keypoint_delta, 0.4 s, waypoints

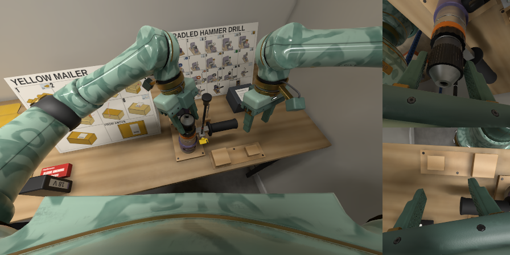R 202 363 233, 11 97 -20, -88 0 -48, 65. L -10 358 231, 29 93 -24, 64 0 77, 56. Base. Camera 554, 0 86 51, 100 0 0

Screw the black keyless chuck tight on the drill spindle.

R500500499 L491500462450500595586500565 B500500500
